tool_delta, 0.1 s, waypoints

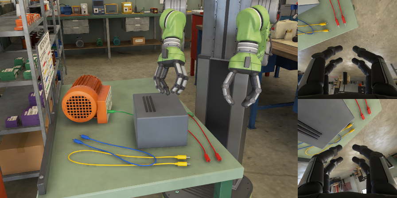R 70 328 897, -6 86 -50, 82 -24 -51, 24, tips 18 -20 147, 18 20 147, -18 20 147, -18 -20 147. L 273 329 788, -16 93 -32, 97 9 -22, 24, tips 18 20 146, 18 -20 146, -18 -20 147, -18 20 147. Base. Camera 558, 0 37 93, 100 1 0

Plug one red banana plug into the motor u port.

R498503503500500501501t501500500i500500500m500500500r500498500 L497503504500500501501t500500500i500500501m500500500r500500500 B532535500
